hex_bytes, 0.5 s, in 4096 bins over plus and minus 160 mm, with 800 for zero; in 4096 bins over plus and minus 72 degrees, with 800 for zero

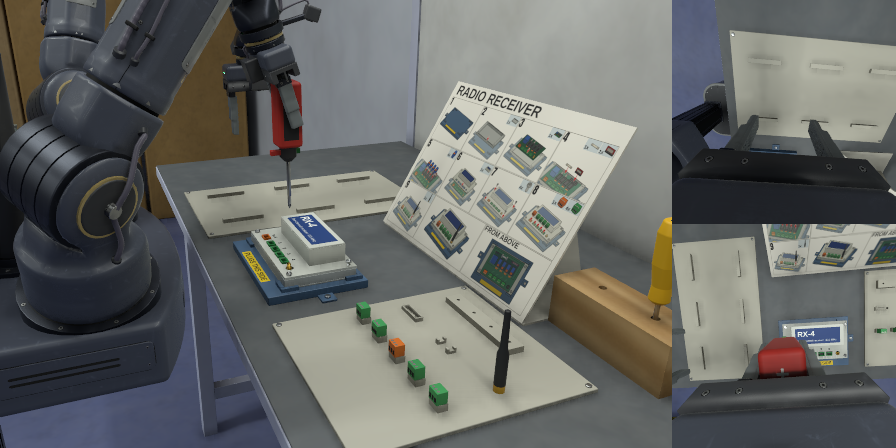R -76 218 1033, 28 95 12, 39 0 -92, 42. L -158 277 1225, 0 100 0, 93 0 37, 72. Base. Camera 443, 0 37 93, 100 0 0

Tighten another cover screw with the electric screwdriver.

92A8048EB7F87F8817B5B8017FF800800800800589800800800
